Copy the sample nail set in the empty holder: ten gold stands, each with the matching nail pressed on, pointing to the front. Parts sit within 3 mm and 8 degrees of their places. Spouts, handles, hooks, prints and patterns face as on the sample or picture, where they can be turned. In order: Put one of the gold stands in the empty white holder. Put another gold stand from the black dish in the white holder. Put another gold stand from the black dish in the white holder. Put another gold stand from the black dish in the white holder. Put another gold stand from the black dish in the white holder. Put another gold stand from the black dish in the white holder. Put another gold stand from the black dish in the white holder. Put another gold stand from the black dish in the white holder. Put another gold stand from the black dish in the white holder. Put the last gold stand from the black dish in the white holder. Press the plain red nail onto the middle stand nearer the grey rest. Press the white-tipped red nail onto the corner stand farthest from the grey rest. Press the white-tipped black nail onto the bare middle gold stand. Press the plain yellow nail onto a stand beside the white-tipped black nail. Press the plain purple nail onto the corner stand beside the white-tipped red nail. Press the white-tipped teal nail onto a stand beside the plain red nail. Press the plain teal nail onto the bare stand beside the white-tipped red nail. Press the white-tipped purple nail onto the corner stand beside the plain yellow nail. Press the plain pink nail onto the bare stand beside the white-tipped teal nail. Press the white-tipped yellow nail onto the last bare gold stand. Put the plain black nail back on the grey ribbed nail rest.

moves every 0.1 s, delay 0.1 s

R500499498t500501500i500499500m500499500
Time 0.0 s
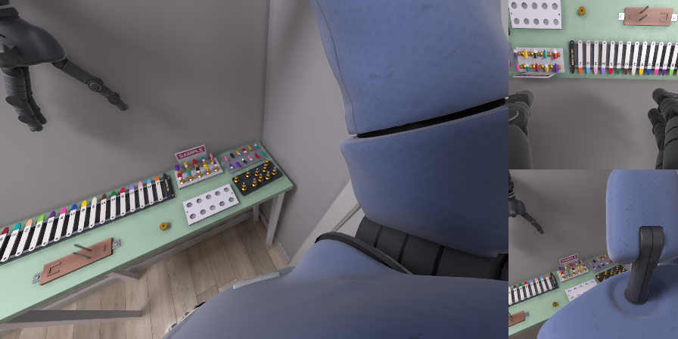C550 R397554349500600500409500458152t500408677i515590678m485590678e508451351

R502502492500498500500t500509500i500491500m500491500
R507507482500494500500t500512500i500488500m500488500
R512512470500488500500t500511500i500489500m500489500
R517517460500483500500t500509499i500490499m500490499e507500504
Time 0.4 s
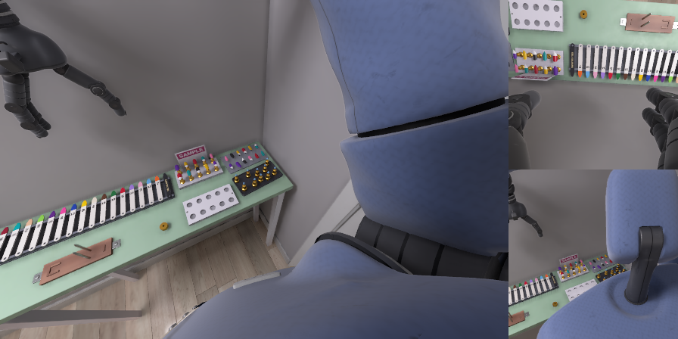C550 R400558342500600500414500449136t500420677i515578679m485578679e510451352

R520520454500481500500t500507500i500489500m500489500e506500503
R520520452500480500500t500506500i500489500m500489500e504501503
R518519457500483500500t500506500i500489500m500489500e502503503
R515515465499487500500t500507500i500489500m500489500e500503503
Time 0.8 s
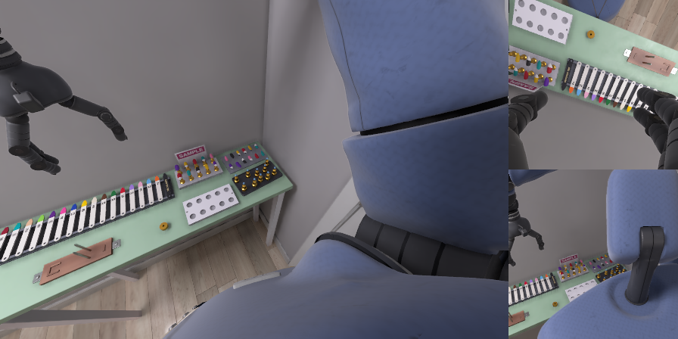C550 R409567323500600501432501427115t500428677i515566678m485566678e512450353

R509509478499493499500t500507500i500489500m500489500e499503504
R503503490t500508500i500489500m500489500
Rt500508500i500489500m500489500
Rt500509500i500488500m500488500
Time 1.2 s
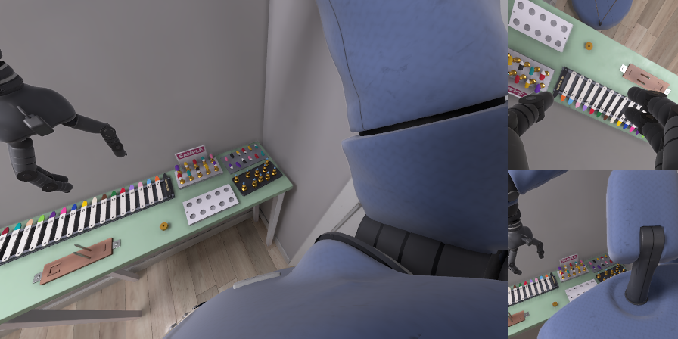C550 R411570317500600501436501423093t500437677i515553678m485553678e511451353

Rt500509500i500488500m500488500
R500499499t500509500i500488500m500488500
R500499499500499500500t500509500i500488500m500488500
R499499498t500511500i500488500m500488500
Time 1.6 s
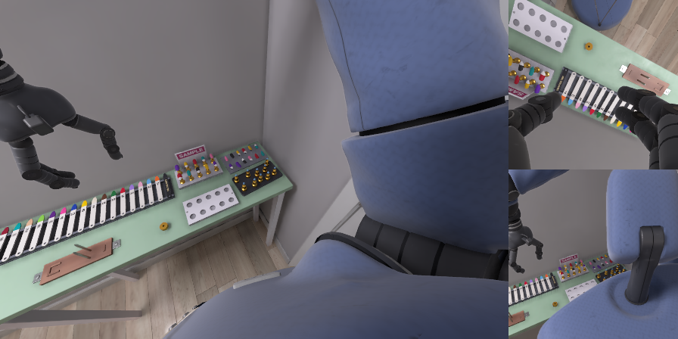C550 R411569317501600500437501423068t500448677i515539678m485539678e511451353

R499498497t500511500i500487500m500487500
Rt500512500i500487500m500487500
Rt500512500i500488500m500488500
Rt500513500i500494500m500494500
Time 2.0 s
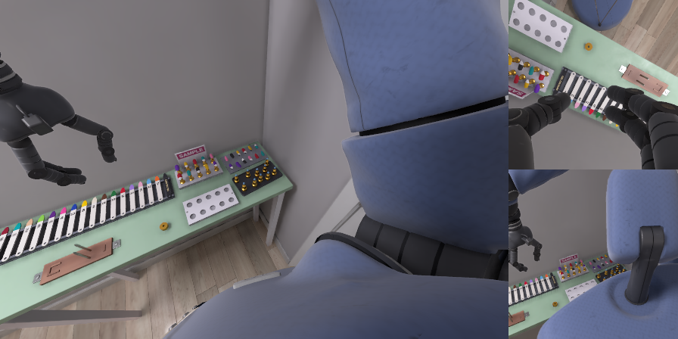C550 R411569317501600500437501422040t500462677i515524679m485524679e511451353

Rt500513500i500495500m500495500
Rt500513500
Rt500504499i500495499m500495499
Rt500503500i500499500m500499500 B500503499
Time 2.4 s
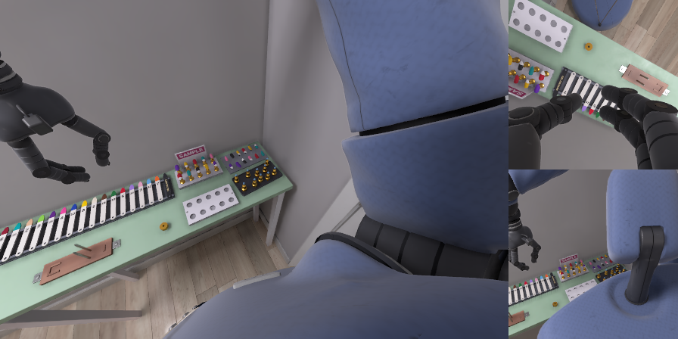C550 R411569317500600500437500422020t500476677i515518678m485518678e511451353

Rt500504500 B499509496
Rt500504500i500501500m500501500 B497517493
B496524490
B495531486
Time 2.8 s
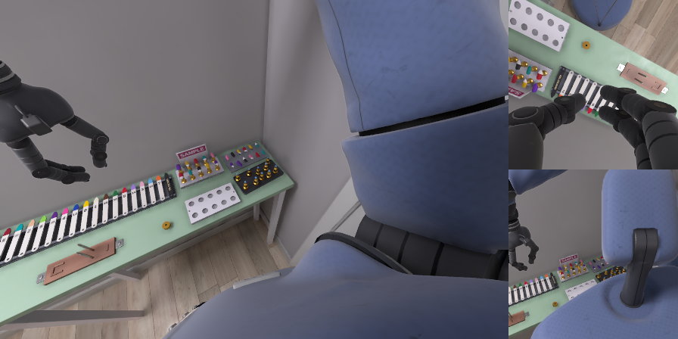C550 R411569316500600500437500422017t500479677i515519678m485519678e510451352

B495538483
B494544481
B493550478
B492555476
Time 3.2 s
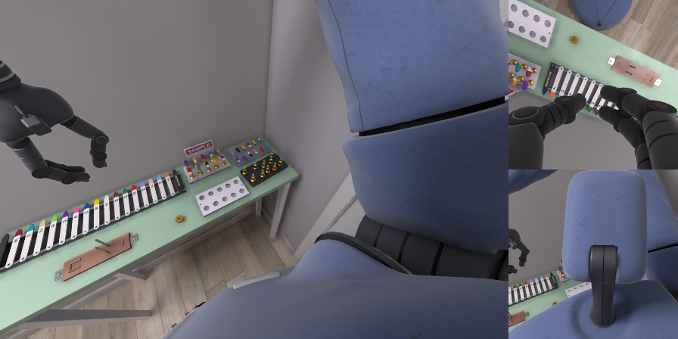C550 R411569316500600500437500422017t500479677i515519678m485519678e510451353

B492559475
B492563473
B491567471
R499500499 B491568470
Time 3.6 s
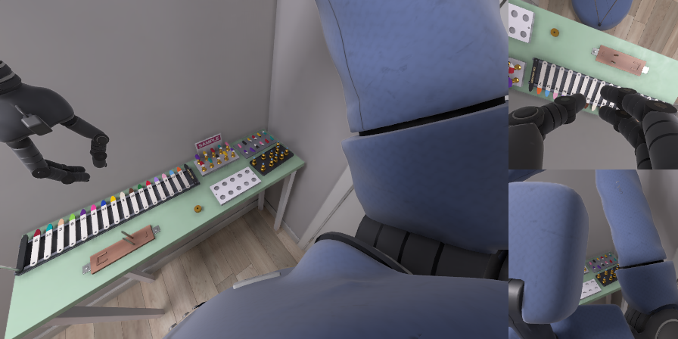C550 R411569317500600500437500422017t500479677i515519678m485519678e512451355

B491570470
B491570470
B491569470
B491569470
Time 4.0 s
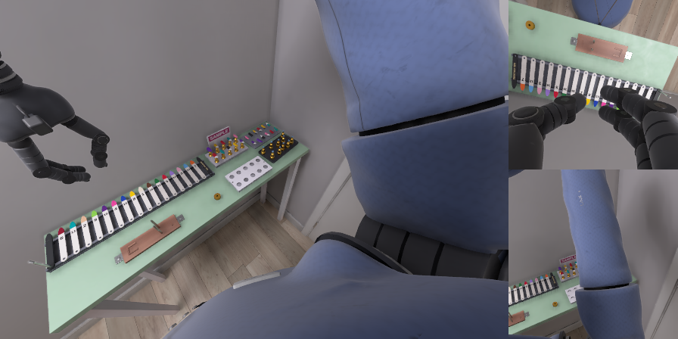C550 R411569317501600500437501422017t500479677i515519678m485519678e511451354

R500499499 B491567471
B491564473
B492560474
B493555476
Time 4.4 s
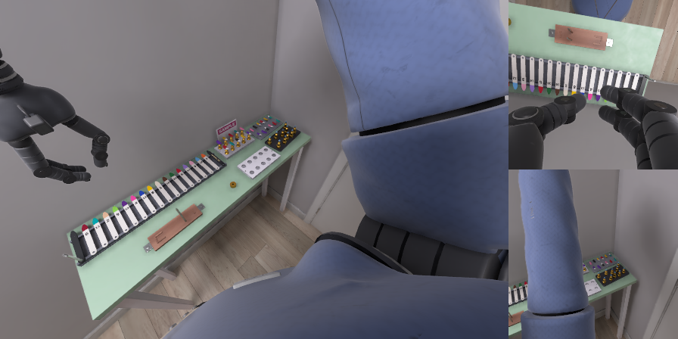C550 R411569317501600500437501422017t500479677i515519678m485519678e512451354

B493551478
B493545481
B494538483
B496532486
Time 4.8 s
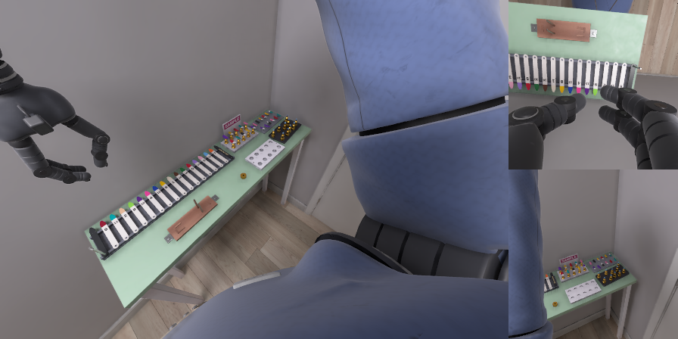C550 R411569317501600500437501422017t500479677i515519678m485519678e513451355

B497525490
B497518493
B498510495
hold
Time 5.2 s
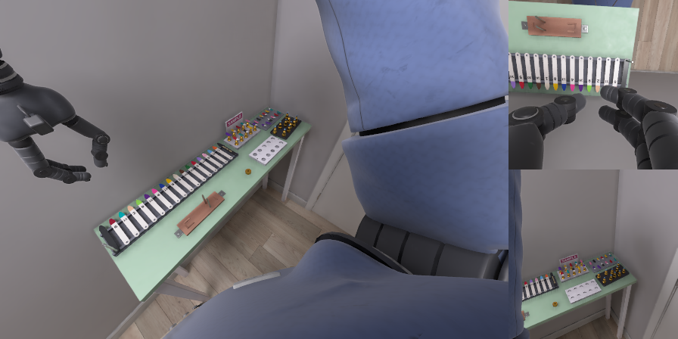C550 R411569317501600500437501422017t500479677i515519678m485519678e512451354

hold
hold
hold
hold
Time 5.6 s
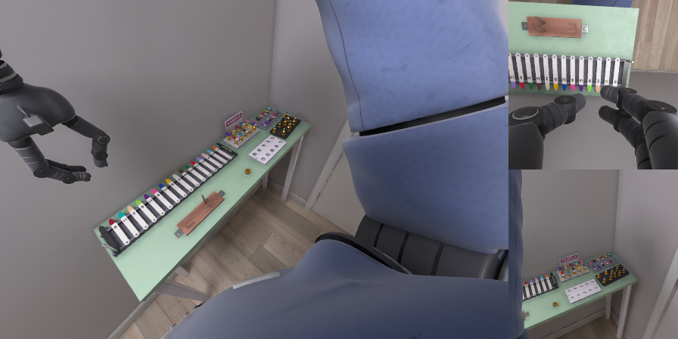C550 R411569317500600500437500422017t500479677i515519678m485519678e511451353

R508501505500499500500
R518503514500498500500
R529505524500497500500
R537507529500495500500e538503517
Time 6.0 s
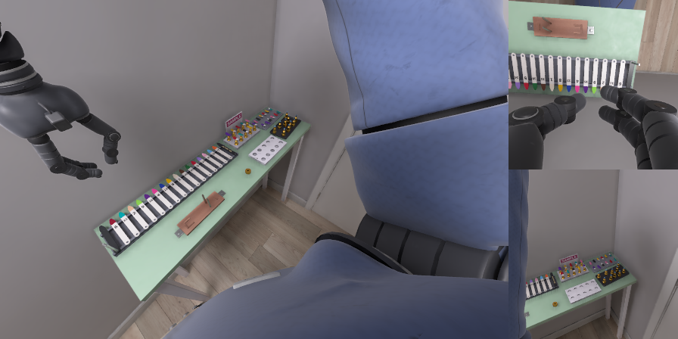C550 R421571325500600500440500420017t500479677i515519678m485519678e519452358

R540507531500495500500e542502516
R539507531500495500500e541504515
R539508531501495499500e541505514
R539507531501495499500e541506513
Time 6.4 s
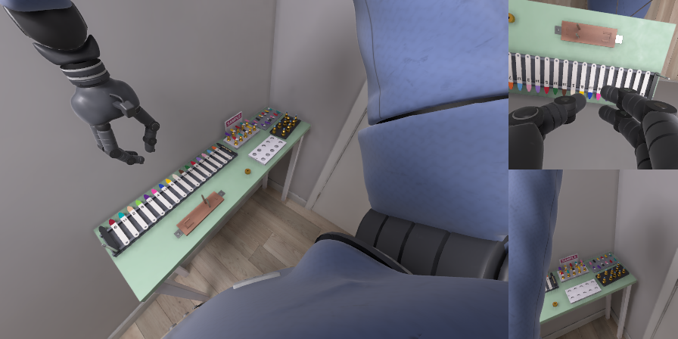C550 R436575338500600500446500416017t500479677i515519678m485519678e538453364

R539507532500495499500e542507512
R539507532500495499500e542507510
R539507531501495500500e542508508
R539507531501495500500e542509507
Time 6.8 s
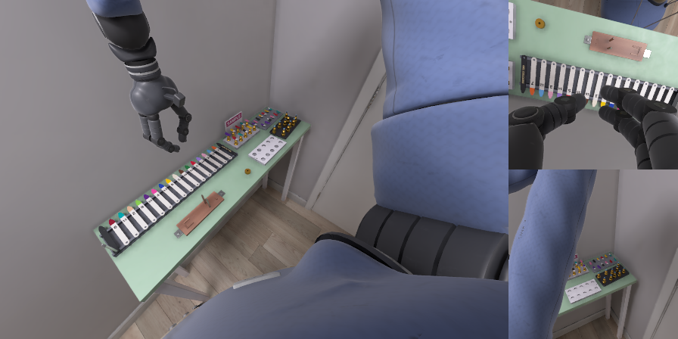C550 R456579354500600500453500412017t500479677i515519678m485519678e558457369

R539507532501495499500e541510506
R539507532501495499500e540510504
R539507531501495499500e541511504
R540507531500495499500e540512502
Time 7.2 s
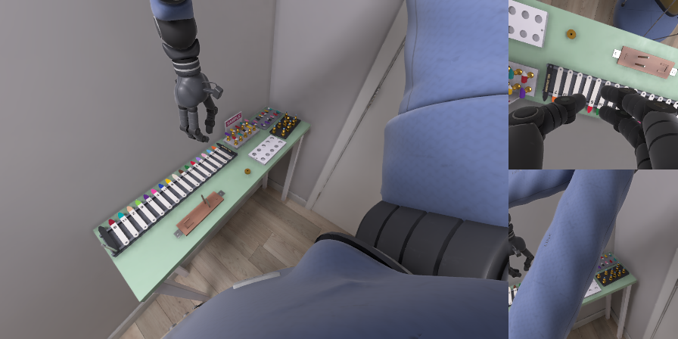C550 R473582368500600500461500408017t500479677i515519678m485519678e576461371

R540508532500495499500e539512501
R539507532501495500500e538513500
R539507531501495500500e537512498
R539507531501495499500
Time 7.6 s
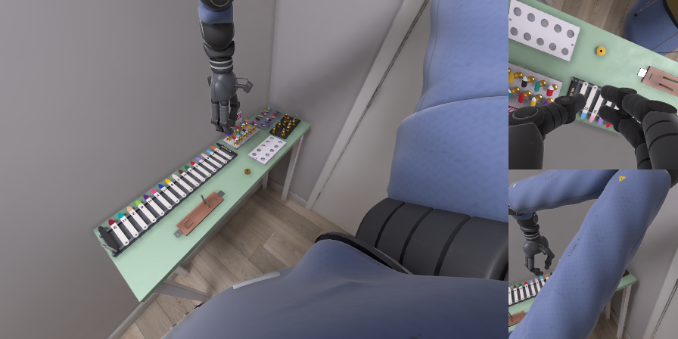C550 R491586383499600499468499405017t500479677i515519678m485519678e594466370

R538506531501495499500
R539507532501495499500e532514497
R539507532501495499500e531513496
R538506532501495499500e529514496
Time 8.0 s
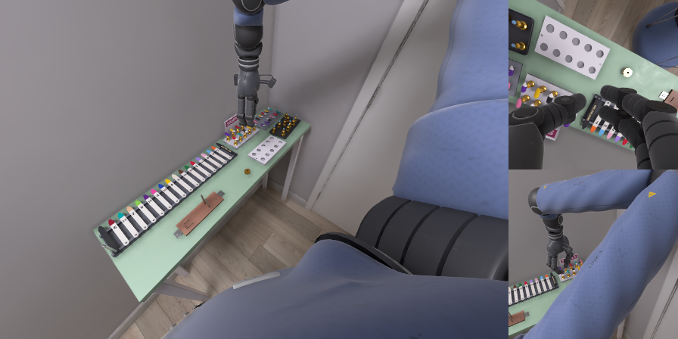C550 R506590396500600499475499403017t500479677i515519678m485519678e608472368

R539507532501495499500e528514495
R539507532501496500500e526514495
R539506531501496500500e524513495
R538506531501495499500
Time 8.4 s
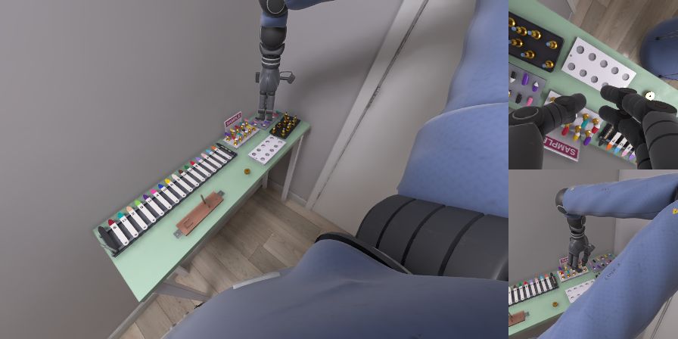C550 R524593410499600499482499402017t500479677i515519678m485519678e620478366

R532505526501496499500
R525504520501497499500
R513501511
hold
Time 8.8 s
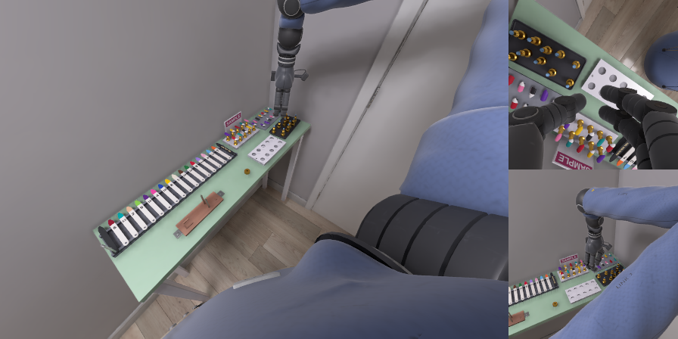C550 R535596420500600499487499401017t500479677i515519678m485519678e625482364

hold
hold
hold
hold
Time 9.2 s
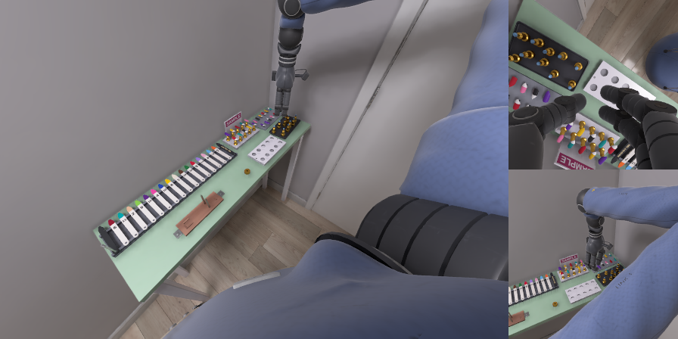C550 R535596420500600500486500401017t500479677i515519678m485519678e625482365

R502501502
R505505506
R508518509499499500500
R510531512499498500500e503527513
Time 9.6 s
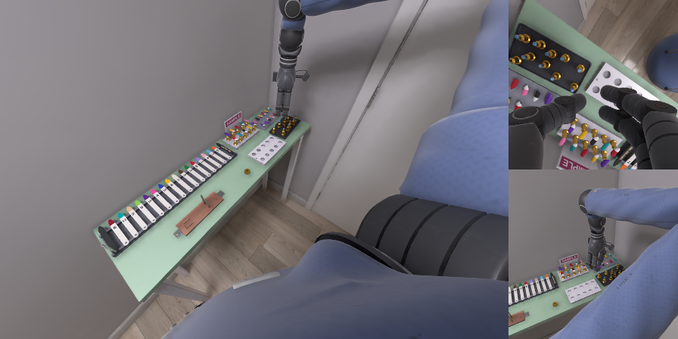C550 R537600423500600499487499401017t500479677i515519678m485519678e625484366

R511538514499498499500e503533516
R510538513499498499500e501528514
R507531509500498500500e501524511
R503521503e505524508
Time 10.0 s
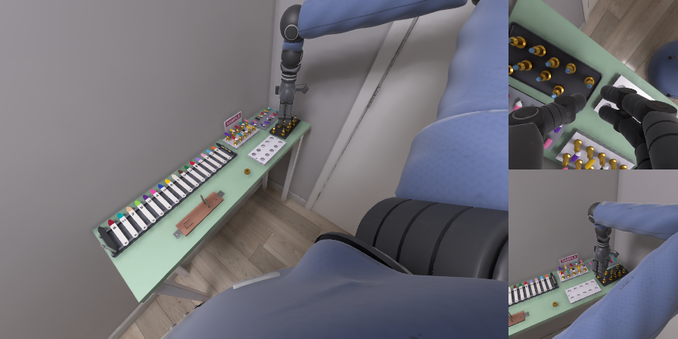C550 R541616428501600497490497401017t500479677i515519678m485519678e626496371

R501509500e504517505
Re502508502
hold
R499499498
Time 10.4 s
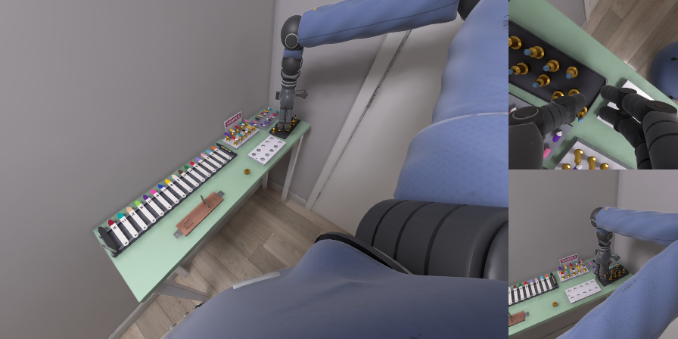C550 R542619429501600497490498400017t500479677i515519678m485519678e627500373

hold
hold
R502493502500495500500
R505488505500490500500
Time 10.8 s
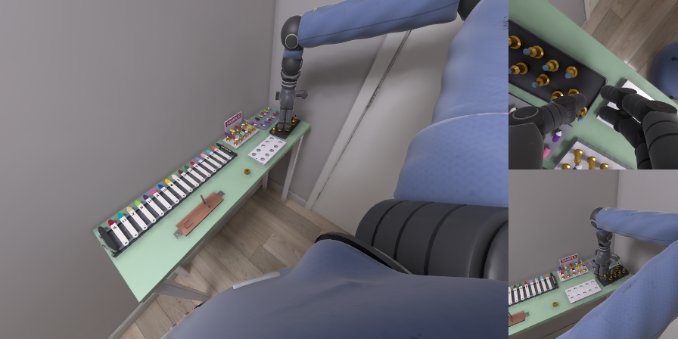C550 R542619429501600497493498400017t500479677i515519678m485519678e627500372

R507489507500484500500
R509494508500479499500
R509499510500477499500e498497500
R508501510500477500500e497498501
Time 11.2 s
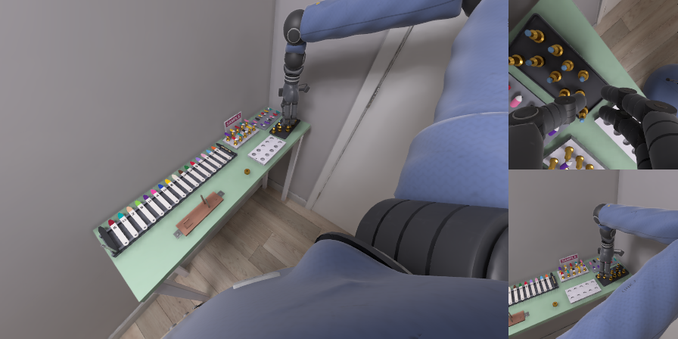C550 R546616433502600497523497403017t500479677i515519678m485519678e627498372

R507505508501482500500
R506508505501488500500e502510503
R503506502500494500500e502511503
Re500507503
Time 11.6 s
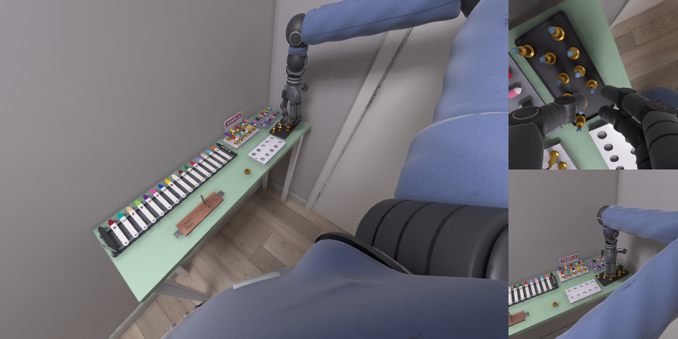C550 R548619437502600498542497409017t500479677i515519678m485519678e627500372

hold
hold
hold
hold
R500506498
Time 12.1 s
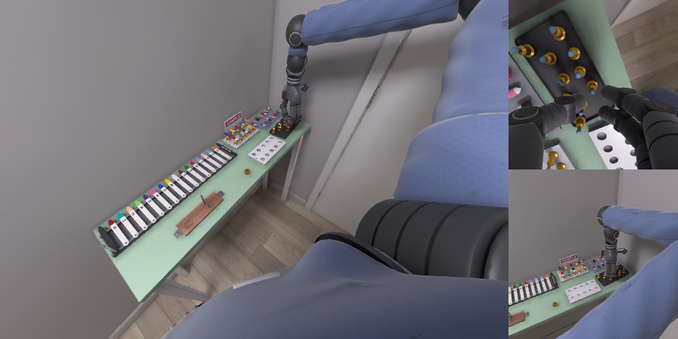C550 R548620436502600498542497409017t500479677i515519678m485519678e627500373

R500514498
R500518499e501517506
R500518499e504523506
R500514499e503519505
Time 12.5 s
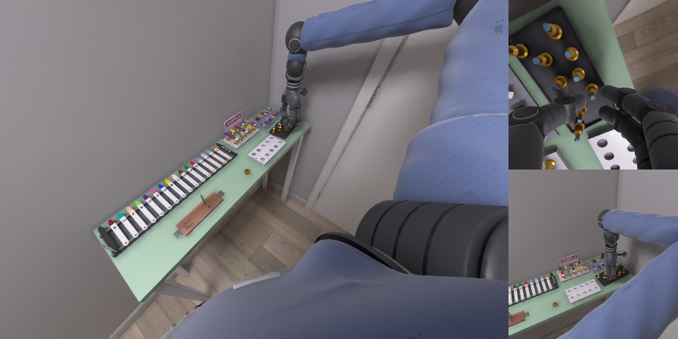C550 R549626436502600498542497409017t500479677i515519678m485519678e628506374

R500507499
R499501498
R499499498
hold
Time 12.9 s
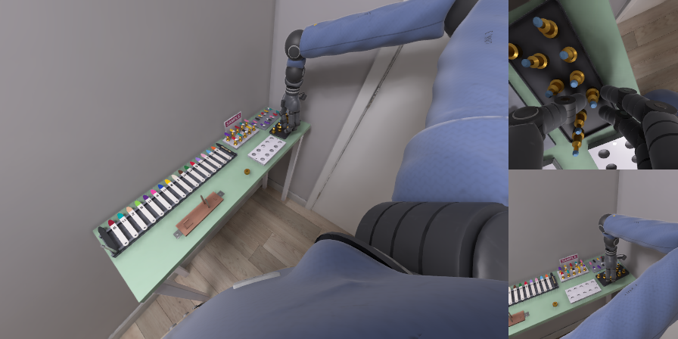C550 R548630436502600498542497409017t500479677i515519678m485519678e628508375

hold
Rt500505500i500495500m500495500
hold
Rt500505500i500495500m500495500
Rt500505500i500495500m500495500
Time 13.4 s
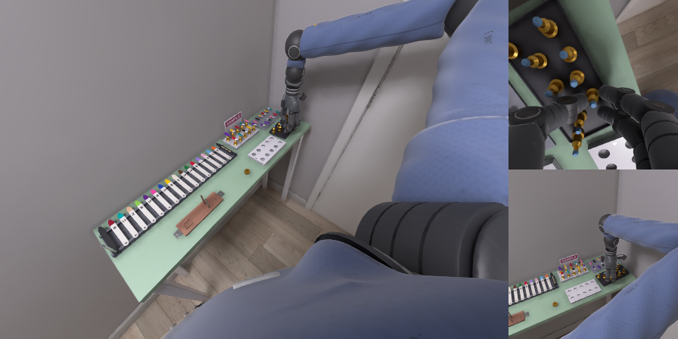C550 R548630436502600498542497409009t500483677i515515678m485514678e628508375

Rt500501500i500499500m500495500
Rm500495500
Rt500502499i500498499m500498500
Rt500505498i500495498m500499499
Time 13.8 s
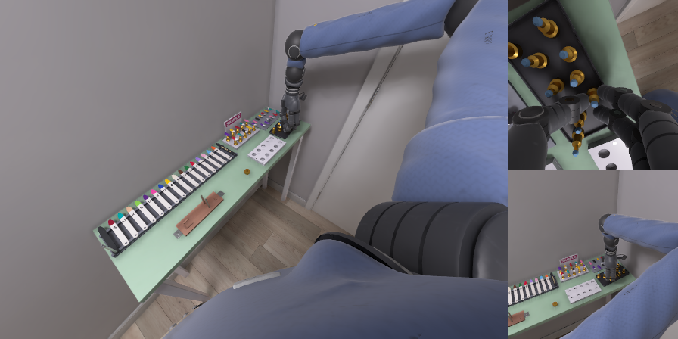C550 R548630436502600498542497409006t500484677i515515679m485510678e628508375

Rt500506498m500499499
hold
Rt500504499
Rt500503499
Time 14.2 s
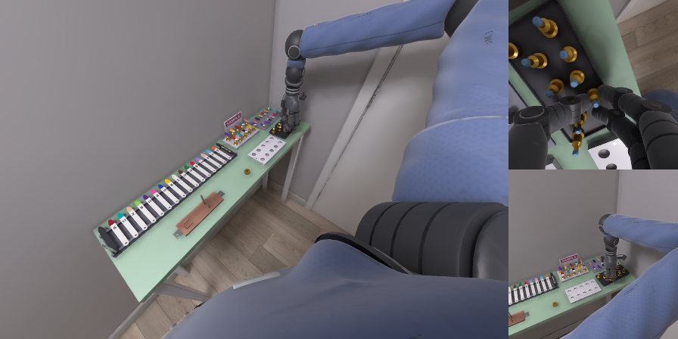C550 R548630436502600498542497409003t500486677i515514678m485509677e628508375

hold
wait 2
R499498498
hold
hold
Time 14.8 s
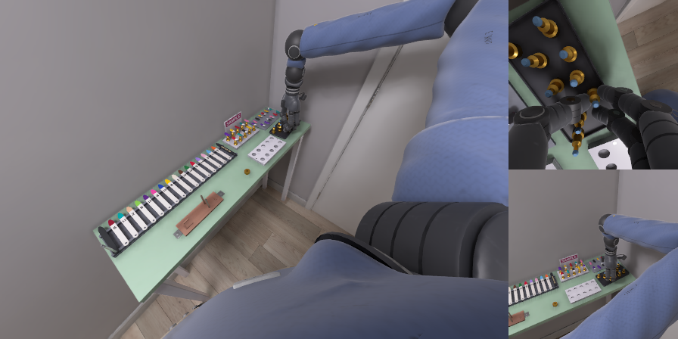C550 R548630436502600498542497409003t500486677i515514678m485509677e628508375

hold
R500489499
R498480496
R493477485
